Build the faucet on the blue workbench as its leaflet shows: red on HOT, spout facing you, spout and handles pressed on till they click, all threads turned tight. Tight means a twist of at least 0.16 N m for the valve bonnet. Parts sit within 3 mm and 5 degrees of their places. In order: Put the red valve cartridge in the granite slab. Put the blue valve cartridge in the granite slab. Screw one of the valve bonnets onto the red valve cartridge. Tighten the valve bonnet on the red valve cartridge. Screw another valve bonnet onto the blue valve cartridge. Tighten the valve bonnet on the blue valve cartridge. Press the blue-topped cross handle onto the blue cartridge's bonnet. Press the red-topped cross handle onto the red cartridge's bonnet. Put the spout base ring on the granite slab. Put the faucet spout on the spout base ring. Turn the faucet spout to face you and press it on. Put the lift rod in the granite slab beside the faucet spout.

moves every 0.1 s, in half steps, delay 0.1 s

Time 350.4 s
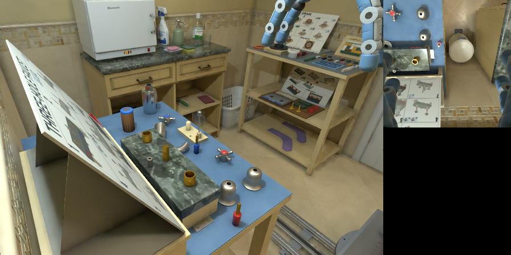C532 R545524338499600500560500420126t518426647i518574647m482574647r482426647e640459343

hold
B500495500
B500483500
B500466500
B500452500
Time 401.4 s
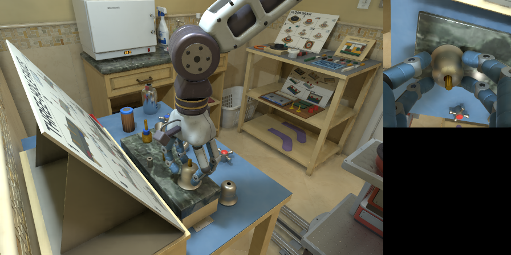C532 R500593347500600500416500554036t518474647i518526646m482526646r482474647e580480361

R500500500500396498500
R500502500500402500500
R500500500500438500500
R500500500500476500500
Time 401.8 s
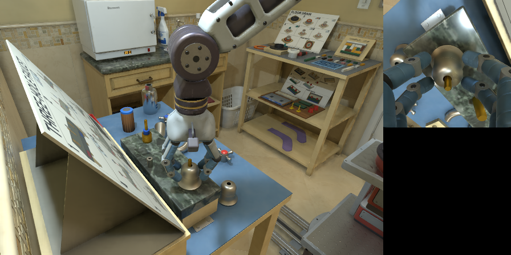C532 R500593347500600500401500484036t518474647i518526646m482526646r482474647e579481361

hold
R500500500
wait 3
R500502500
hold
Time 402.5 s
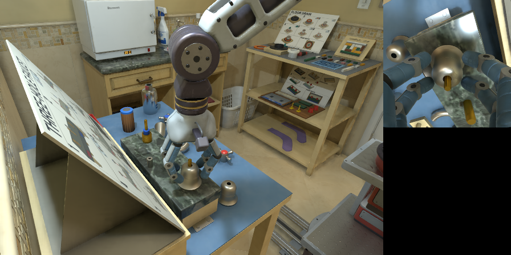C532 R500593347500600500404500473036t518474647i518526646m482526646r482474647e579481361

hold
hold
Rt500502500i500499500r500502500
R500500500500502500500t500505500i500495500m500496500r500505500
R500500500500504500500t500508500i500492500m500492500r500509500
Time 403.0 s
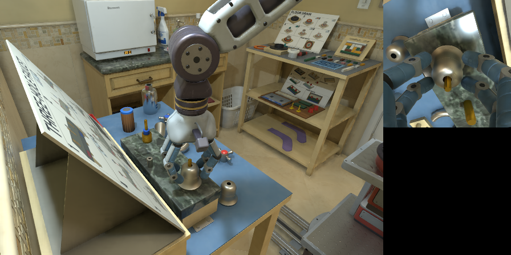C532 R500593347500600500404500473034t518475647i518525646m482526646r482475647e579481361

Rt500505500i500490500m500490501r500505500
R500500500500504500500t500505500i500496500m500496500r500505500
R500500500500506500500t500505500i500496500m500501500r500501500
Rt500502499i500497499m500496498r500505498
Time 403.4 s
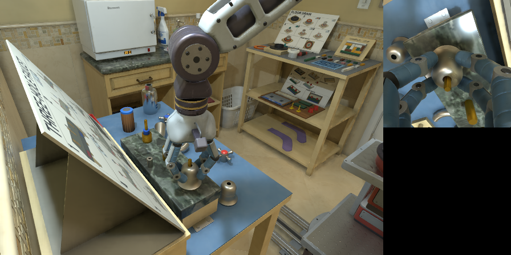C532 R500593347500600500403500476019t518482647i518518647m482519647r482481647e579481361

R500500500500508500500t500504498i500491497m500489497r500510497
R500500500500540500500t500504498m500489497r500510497
R500500500500574500500m500491497
R500500500500592500500
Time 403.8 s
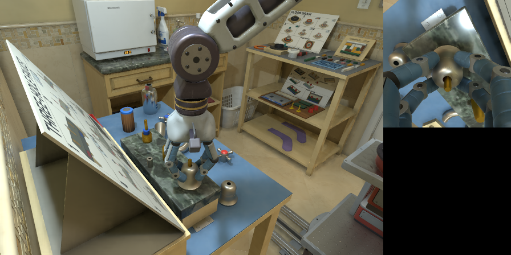C532 R500593347500600500400500496016t518484646i518516646m482518646r482483646e579481361

R500500500500594500500r500508497
R500500500502594500500t500505498r500509497
R502500500502596500500t500504498r500508497
R502500500502596502500t500505498i500492497m500491497r500509497
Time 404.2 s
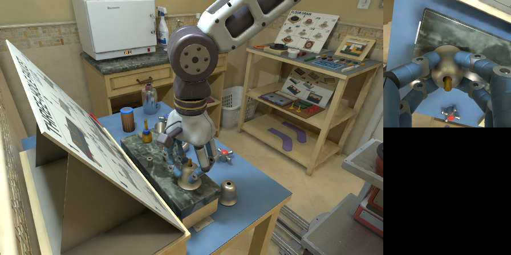C532 R500593347501600500419500559016t519484646i518516646m482518646r482483646e579481361

R502500500500594502500t500504499
R502498500500582500500t500505498i500491496m500490496r500510496
R502498500500570500500t500506498i500490496m500488496r500510496
R502500500500564500500i500490496m500487496
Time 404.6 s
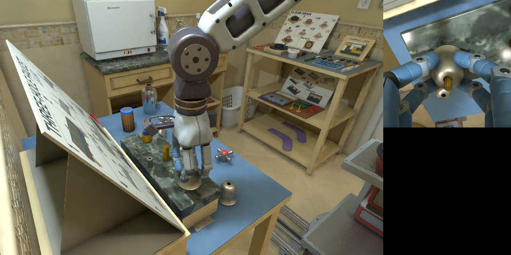C532 R500593347501600500468500595015t519484646i518515646m482518646r482484646e579481361

R502498500500558500500
R502498500500538500500m500487495
Ri500491496r500512496
hold
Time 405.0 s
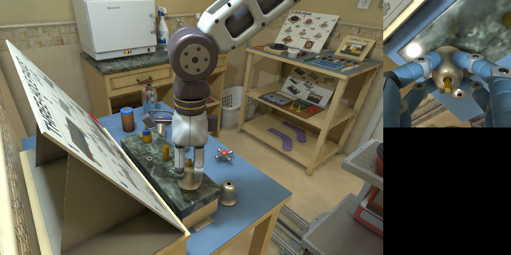C532 R500593348500600500500500600011t519486645i518513645m482519646r482483646e579481361

hold
Rt500502499i500496498m500493498r500507498
Rt500499500i500501500m500499500r500501500
Rm500501500r500499500
Rt500499500i500501500
Rt500499500i500501500r500499500
Rt500498500i500502500m500500499
Rt500495500i500506500m500504500r500495500
Rt500491501i500513501m500508500r500491500
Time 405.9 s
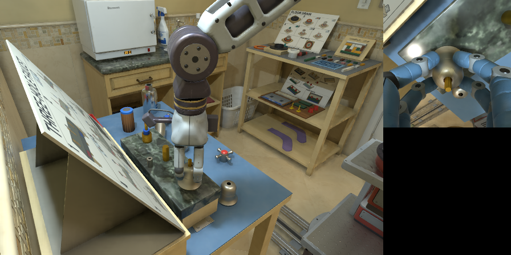C532 R500593347500600500501500600016t519484645i518515646m482522646r482480647e579481361

Rt500491501i500514501r500493500
Rm500503500
Ri500502500m500499500r500499500
hold
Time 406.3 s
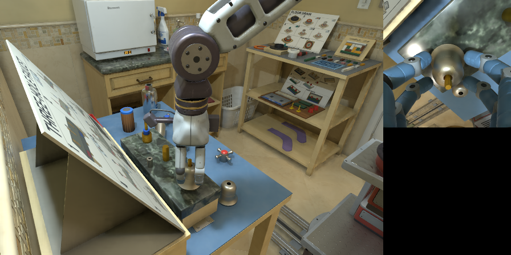C532 R500593347500600500501500600039t519474646i518529647m482528647r482473647e579481361

R500486500i500498500
R500462500
R502434500500498500500
R508418502500492500500
R528430509500482500500
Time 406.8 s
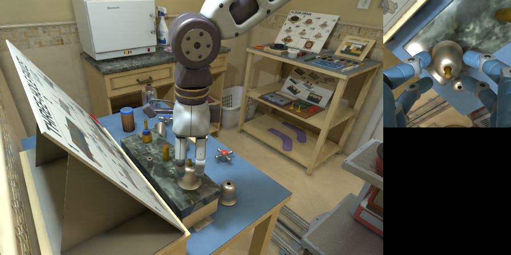C532 R500586347500600500500500600038t519474646i518527646m482527647r482473647e582478362

R559464518500472500500
R577500524500464498500
R575524522500462498500
R559548518500462500500
